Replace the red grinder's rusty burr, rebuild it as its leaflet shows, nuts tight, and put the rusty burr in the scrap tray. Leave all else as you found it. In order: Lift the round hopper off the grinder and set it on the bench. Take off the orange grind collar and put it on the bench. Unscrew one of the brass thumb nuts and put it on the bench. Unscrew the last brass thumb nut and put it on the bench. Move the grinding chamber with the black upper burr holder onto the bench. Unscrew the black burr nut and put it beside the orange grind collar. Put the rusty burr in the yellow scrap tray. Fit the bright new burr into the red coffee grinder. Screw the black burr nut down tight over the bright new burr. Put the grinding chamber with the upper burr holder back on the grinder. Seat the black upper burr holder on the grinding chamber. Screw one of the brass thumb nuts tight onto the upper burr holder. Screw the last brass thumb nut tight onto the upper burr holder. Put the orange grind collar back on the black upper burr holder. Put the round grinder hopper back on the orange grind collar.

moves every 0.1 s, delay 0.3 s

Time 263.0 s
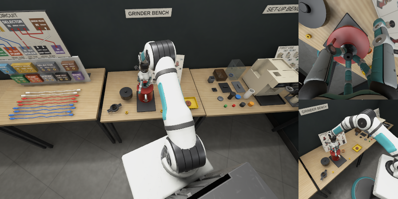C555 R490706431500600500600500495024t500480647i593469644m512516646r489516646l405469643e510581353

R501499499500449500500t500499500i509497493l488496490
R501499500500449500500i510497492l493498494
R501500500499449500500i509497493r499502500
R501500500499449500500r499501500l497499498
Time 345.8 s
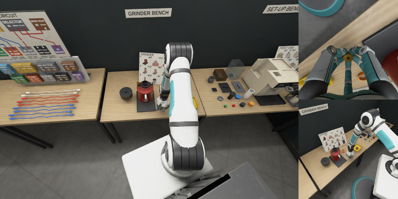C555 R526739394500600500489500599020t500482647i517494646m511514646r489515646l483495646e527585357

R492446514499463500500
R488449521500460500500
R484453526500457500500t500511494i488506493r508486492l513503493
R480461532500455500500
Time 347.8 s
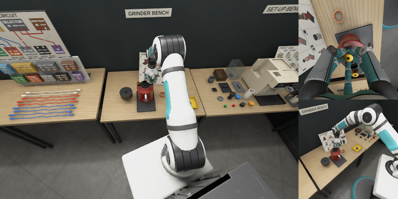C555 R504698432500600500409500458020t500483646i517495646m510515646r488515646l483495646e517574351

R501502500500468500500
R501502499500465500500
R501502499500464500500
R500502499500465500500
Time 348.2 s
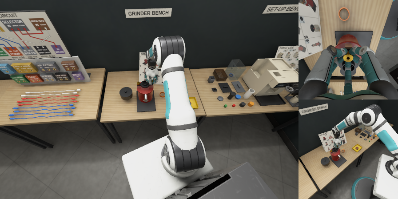C555 R504700433500600500427500431020t500483646i517495646m510515646r489515646l483494646e517576352

R500502499501467500500
R501502499501475500500
R501500499500488500500
Ri489504494m494486492r510487491
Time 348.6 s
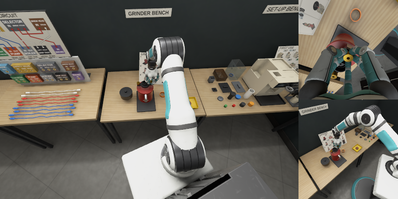C555 R504701433500600500472500404020t500483646i517495646m510515646r489515646l483494646e516577352

hold
Ri489502494r511487491l512506493
R501500499500503500500
R501500499500508500500
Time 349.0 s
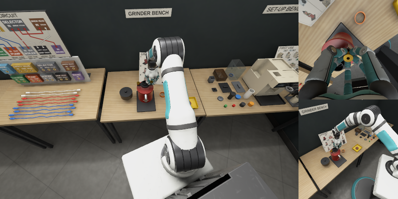C555 R504702433500600500489500401020t500482646i517496646m509515646r488514646l484493646e516577352

R501500499500520500500
R501500499500536500500
R501500499500548500500
R501500499500551500500
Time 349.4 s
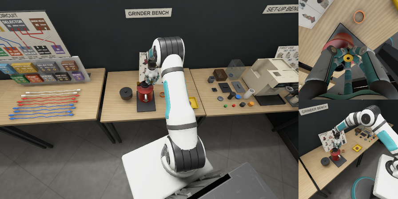C555 R504702433500600500479500402020t500482646i517495646m510514646r489515646l483494646e516577352

R501500499500552500500i489507493m491489492r506485491l513502493
R501500499500552500500r502484492l513501493
R501501499500552499500t500512494i489508494r499484493
R501500499500553499500
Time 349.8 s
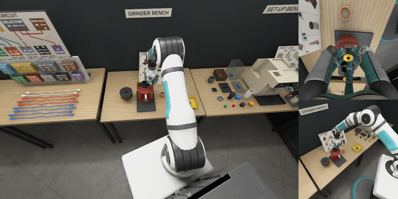C555 R504701433500600500421500438019t500483646i517493646m512513646r495517645l483496646e516577352

R501500499500553499500m492488493r502483492
R501500500500552500500
R501500500500552500500
R501500500500552500500
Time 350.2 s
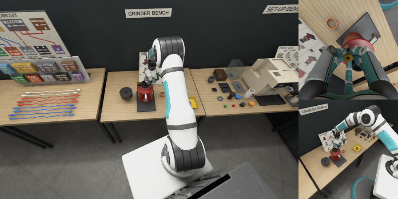C555 R504702432500600500401500513020t500482646i516495646m510514646r491516646l483494646e517577352

R501501499500552500500t500512493i489508493m491492493r502483492
R501500499500552499500
R502500499500552499500
R502500500500553500500i490506494m494488493r502483492l514504493
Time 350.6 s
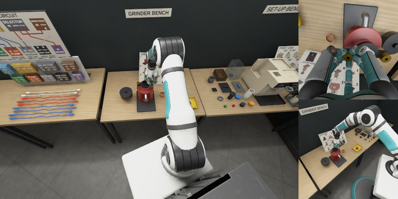C555 R504702433499600500438500578019t500482647i516494646m510513646r491515646l483494646e516577352

R502500499500553500500
R502500499500552500500
R502500499500552500500
R501500499500552499500
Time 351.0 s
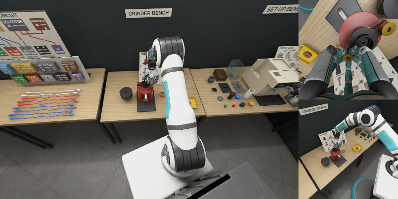C555 R504701433500600500512500599020t500482646i515493646m510514646r490515646l483494646e517577352

R501500499500552499500
R502500498500552500500
R501500498500552500500
R501500498500552500500i491507494l514505491
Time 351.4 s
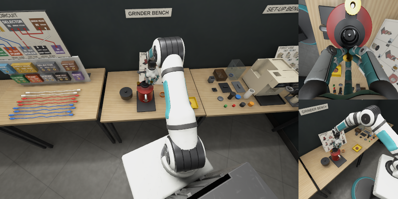C555 R504702433500600500578500562020t500482646i516495646m510514646r490515646l483493646e517577352

R501500498500552500500
R501500498500552500500
R501499498500549500500
R501499499500531500500
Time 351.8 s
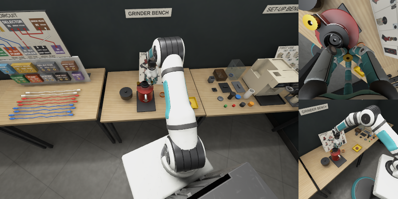C555 R504702432500600500599500489020t500482646i516495646m510514646r490515646l483493646e516577352

hold
hold
Ri491506495m495488494r502483492l514506492
R500499498500500500500t500510495i493505496m496491495r502487494l511505494
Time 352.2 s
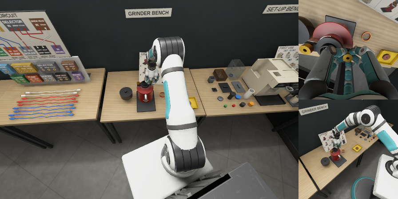C555 R504702432500600500578500437020t500482646i516495646m510514646r489515646l483493646e516577352

R500499498500501500500t500503498i498502498m499497498r501496498l504502498
R500498499t500499500i500500499m500501500r500501500l499500500
R500495499500497500500i501500500r499500500
R500493499500489500500m500501500r499500500l499500500
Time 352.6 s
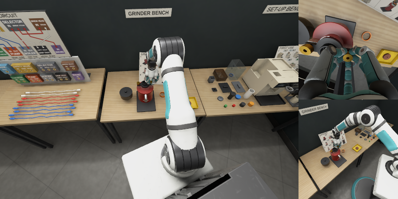C555 R504702432500600500578500437020t500482647i516495646m510514646r489515646l483493646e516577352

R500491499500472500500t500500499i501500500m501500500r499500500
R501492499500456500500t500498499i502499499m502502499r498502499l497499499
R501494499500450501500t500494500i505498500m504504500r497504500l495499500
R501497499500449501500t500495500m504504500
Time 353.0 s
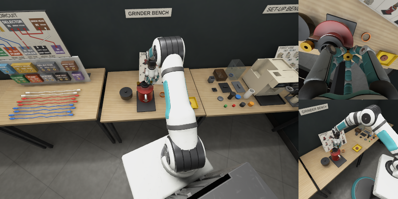C555 R504700432500600500585500447024t500480647i518494646m511516647r489516647l481493646e516576352

R501499499500449500500i504499501
R500499500500448500500
R500499500500448500500r499501500
R501499499500449500500
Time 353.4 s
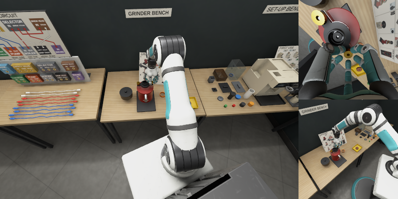C555 R504698432500600500598500519033t500475646i523492646m514520646r486519646l477492646e517575351

R501499498500449500500
R500499499500449500500
R500499499500449500500
R501500499500449500500
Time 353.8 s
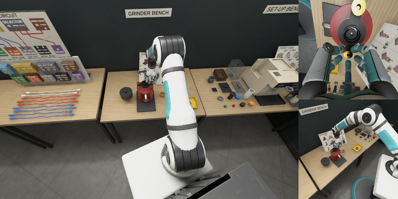C555 R504698432500600500557500582035t500474646i524492646m515520646r485520646l476492646e517575351

R501499499500449500500i499500500
R501499499500448500500t500501499i498501499m499499499r501498499l502501499
R500499499500448500500t500504498i493502497m496494497r504494497l506502497
R500499499500449500500t500499500i499500500m499500500r501500500l500501500
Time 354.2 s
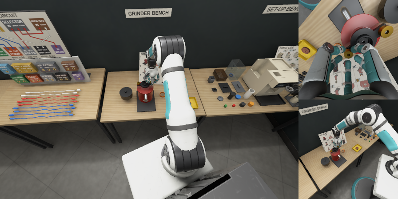C555 R504698432500600500483500599035t500474646i524492646m515520646r485521646l476492646e516575351

R500499500500449500500t500502499i496501498m497497498r503497498l504501498
R501499500500449500500t500506498i492503496m495493496r505493496l508503496
R501499499500449500500t500509496i489504494m493490494r507490494l512504494
R501499499500449500500t500507497l509503496
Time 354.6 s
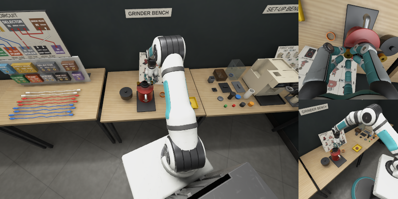C555 R504698432500600500419500558030t500476645i520493645m513518645r487518645l479493645e516575351

R501499499500449500500t500494504i508497504m505507505r495507505l491497505
R501499499500448500500t500492505i509496505m507508506r495509506l490498506
R501499499500448500500i509496505r495509505l490497505
R500499499500449500500i503498501m502503501r498503501l497499501
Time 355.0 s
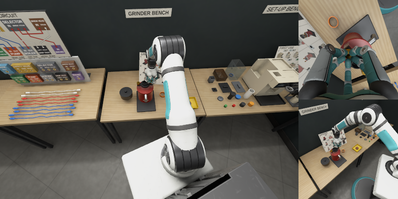C555 R504698432500600500401500485016t500484642i516496643m509513642r490512642l486494642e517575351

R500501499500449500500m500500499
R501504499500449500500i499500499r500499499
R501505499500460500500
R501504499500478501500t500501500
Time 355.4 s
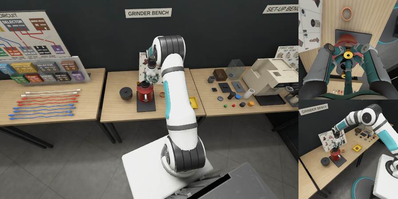C555 R504698432500600500440500420033t500476647i523492647m515520647r485520647l477492647e516575351

Rt500505500i497501500m498497500r502497500l504501500
R501500499500501500500t500506500i496502500m497496500r503496500l505502500
R500499499501506500500t500506500i496502500l505502500
R500499499501509500500t500505500i496502500m497496500r503496500l505502500
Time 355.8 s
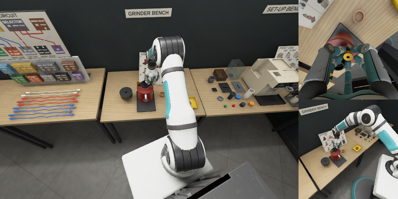C555 R504701432500600500484500401032t500477647i523492646m514519646r486519646l477492647e516576352

R500499499500521500500t500500499i496501500m497496500r503496500l505502500
R501499499499538500500t500502499m499499500r501499500l502500499
R501500499500548500500t500508496i495502497m495495496r503494496l507502496
R501500499500551500500t500512495i490504494m492491493r506490493l512503493
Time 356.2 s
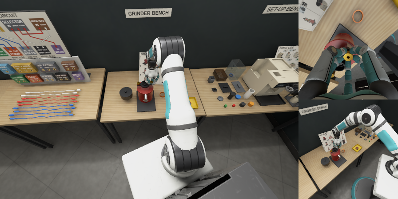C555 R504701432500600501473501404023t500481648i518494647m512516647r489516647l482494647e516576352

R500499499500552500500t500514494i487505492m490487491r509486491l516504491
R500499499500552500500t500513493
R500499499500551500500r508487492
R500499499500551500500
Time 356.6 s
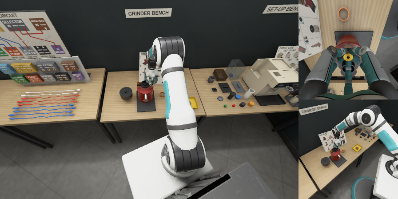C555 R504701432500600500416500445021t500482647i516495646m511515647r490516646l483495647e516576352

R500499499500551500500t500512494r507486492
R500499499500552500500
R500499499500552500500
R501499500500551500500
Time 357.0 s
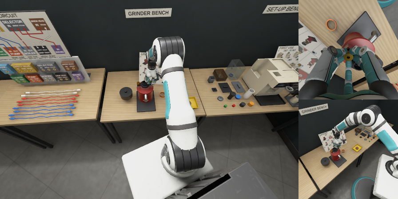C555 R504701432500600500402500519021t500483647i516495646m512515646r490516646l483495646e516576352

R501499500500551500500t500509496i492503496m492493495r504490495l510502495
R501499500500552500500t500511494i490504494m491490493r505488493l512503493
R501499500500552500500t500512493i489504493m490489492r506487492l514504492
R501499499500551500500i488505493r507487492
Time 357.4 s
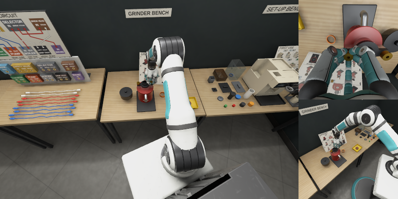C555 R504701432500600500443500582020t500482647i516495646m512515646r490515646l483495646e516576352

R501499499501551500500m490488492
R501499499501552500500
R501499500500552500500
R501499500500551500500
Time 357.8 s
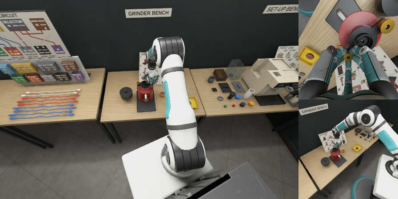C555 R504701432500600499517501599020t500482647i517495646m511515646r490515646l483494646e516577352

R501499499500551500500
R501499499500552500500
R501499499500552500500
R501499499500551500500
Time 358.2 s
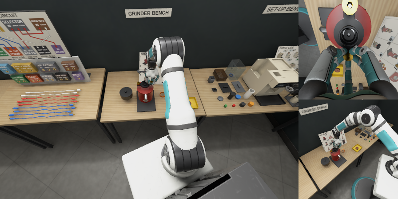C555 R504701432500600500581500558020t500482647i516495646m511515646r490515646l483494646e516577352

R501499499500551500500
R501499499500552500500
R501499499500545500500
R501499499500526500500
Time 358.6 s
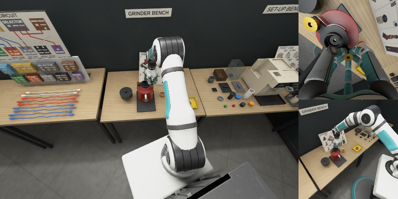C555 R504701432500600500599500485020t500482647i516495646m511515646r490515646l483494646e517577352

hold
Rt500510495i491503495m493490493r504489494l511504494
Rt500509496i493502496m494491494r503490495l510504495
Rt500506498i495501498m496494497r502494497l507502497
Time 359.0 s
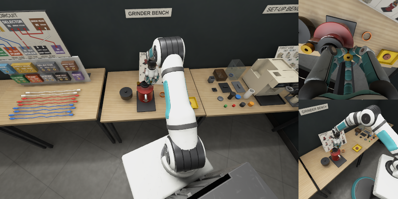C555 R504701432499600500578500437020t500482647i516495646m511515646r490515646l483494646e517577352

R501498499500502500500t500502499i499500499m499499499r501498499l502501499
R501498499500501500500t500500499i500501500m500501500r501500500l500500499
R501496499500495499500i501500500r500501500
R501493499500485500500t500500499m500501500l500500499
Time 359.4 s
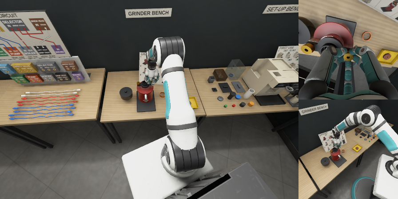C555 R504701432499600500578500437021t500482647i517494646m511515646r489515646l483494647e517576352

R501492499500468500500t500500499i501500500r499501500l499500500
R501493499500455500500t500496500i503499500m502503500r498503500l497499500
R500496499500450500500t500493500i506498500m503504500r497504500l494499500
R500499499500449500500t500495500l495499500
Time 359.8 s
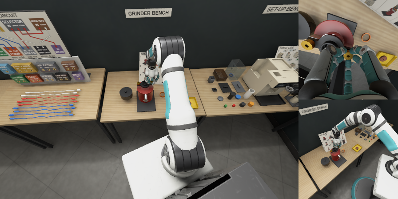C555 R504700432500600500587500450024t500480647i519494646m512517647r489516647l481493647e517576352

R501500499500449500500i503499500r498502500
R501499499500449501500l499500500
R501499499500448501500
R500499499500448500500
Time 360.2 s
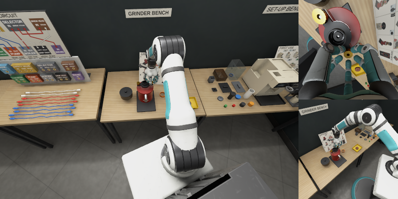C555 R504698432500600500597500523034t500474647i524493646m514520647r486520647l476492647e516575351

R500499499500449500500
R500499500500449500500
R501499500500449500500
R501499499500449500500
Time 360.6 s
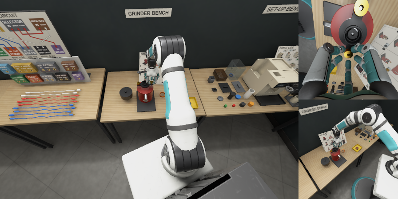C555 R504698432500600500553500585035t500474647i524492646m515521647r485520647l476492647e517575351

R501499499500449500500t500502500i499500500m499499500r501499500l502500500
R501499499500448500500t500503499i496501499m497496498r503496498l505501498
R500499499500448500500t500501500i499500500m499499500r500499500l501500500
R500499499500449500500
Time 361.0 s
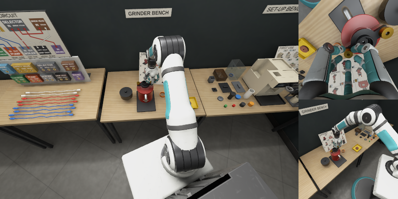C555 R504698432500600500479500598035t500474647i524492646m515521647r485520647l476492647e517575351

R500499499500449500500m501501501r499501501
R501499499500449500500
R501499499500449500500
R501499499500449500500
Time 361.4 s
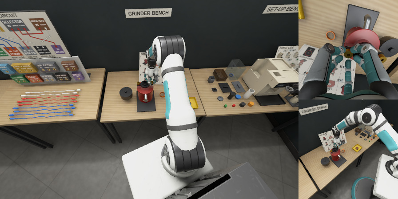C555 R504698432500600500417500555031t500476646i522493646m514519646r486519646l478493646e516575351

R500499499500449500500
R500499499500449500500
R501499499500448500500
R501499499500448500500
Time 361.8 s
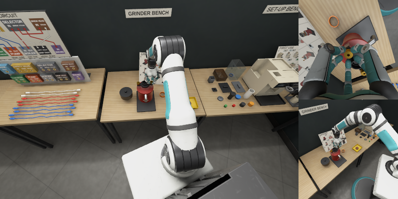C555 R504698432500600500402500481032t500476647i522493646m514519647r486519647l477492647e516575351

R501502499500449501500
R500505499500450501500
R501506499500464500500
R501503499501482500500t500501500m499499500r501499500l501500500
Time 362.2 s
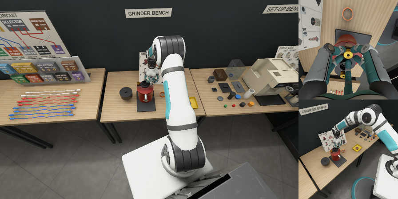C555 R504699432500600500443500418032t500476647i522493646m514519647r486519647l477492647e516575351

R500501499t500504500i497501501m497496500r503496500l504502500
R500500499500502500500t500505500i496501501l505502500
R501499499500507500500t500505500i495502500m497496500r503496500l505502500
R501499499500510500500t500505500i494502500m497496500r504496500l505502500
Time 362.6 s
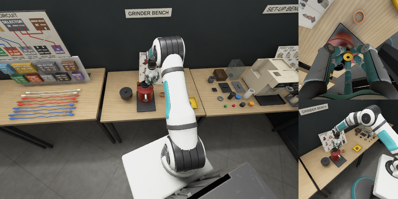C555 R504701432500600500484500401031t500476647i522493646m514519647r486519647l478493647e516576352

R501499499500524500500t500501500i497501499m499498499r502498499l502501499
R501500499500541500500t500504497i493502496m496494496r504493495l507502496
R501500499500549500500t500507495i489504493m493491493r506489492l512502493
R501499499500551500500t500509495i488505492m492490493r507488492l514502492
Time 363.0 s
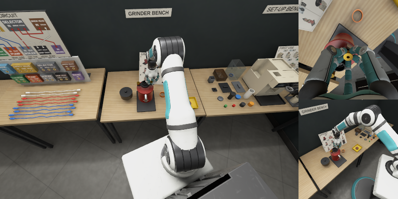C555 R504701432500600500471500404022t500481647i518494648m511515648r489516648l481495648e517576352

R501499500500552500500t500507496i489505494m492492494r506490494l513502493
R501499500500552500500t500508496i488506493m491492494r505488494l514501493
R501498499500551499500i489506494r505489495l513501494
R501498499500551499500t500508496i487506493m491491493r507488493l514501493
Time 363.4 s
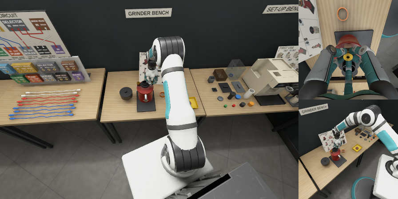C555 R504701432500600500415500448019t500482646i517493646m511513646r491515646l482496646e517576352

R501498500500552500500t500509495i486506492m490490492r508487492l515502492
R501499500500552500500
R501498499500551500500
R501499499500551500500m490491493
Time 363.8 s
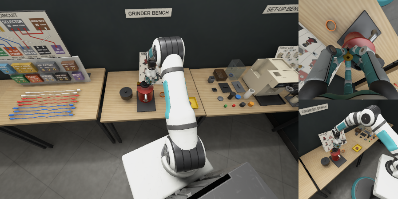C555 R504701432500600500403500523020t500482646i517494646m510514646r489515646l482495646e516576352

R501499499500552500500
R502498499500552500500
R502498499500552500500
R501498499500552500500
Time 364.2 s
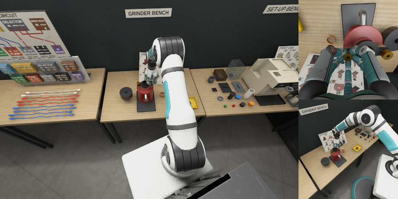C555 R504701432500600500446500584019t500482646i517494646m510514646r489514646l482495646e517577352

R501498499500551500500l516501492
R501499499500551500500
R501499499500552499500i490510493r507487492
R501499499500552499500
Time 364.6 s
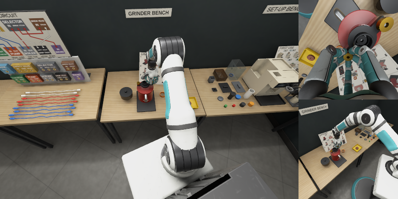C555 R504701432500600500521500598020t500482646i516492646m511514646r490515646l482495646e517576352

R501499499500552500500
R501499499500552500500
R501499499500551500500
R501498499500551500500
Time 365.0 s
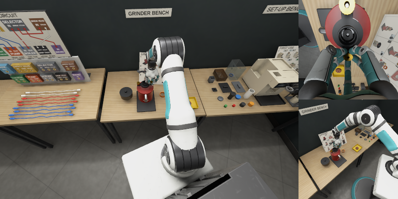C555 R504701432500600500584500555019t500482646i517494646m510514646r488514646l483494646e517577352

R501498499500552500500
R501499499500552500500
R501499499500541500500r510489492l516503491
R501498499500521500500
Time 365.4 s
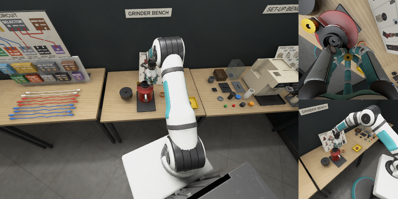C555 R504701432500600500598500481019t500482646i517494646m509514646r488514646l483494646e516577352

Rt500507496i490507494m493491494r508490493l513503492
Rt500505498i492506496m495493496r507492495l511502494
hold
R500498499500501500500t500503499i496503498m497496498r504495497l507501497
